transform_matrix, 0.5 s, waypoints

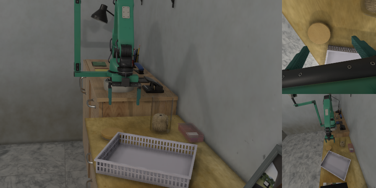R 420 -52 899, 6 -1 -100, 12 99 0, 110. Camera 1659 -310 1314, -93 25 -28, 24 97 6
matrix: -0.991 0.124 0.058 0.420 0.124 0.992 -0.007 -0.052 -0.058 0.000 -0.998 0.899; gripper: 0.110

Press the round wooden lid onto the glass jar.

matrix: -0.975 0.221 -0.002 0.427 0.221 0.975 0.000 -0.099 0.002 0.000 -1.000 0.805
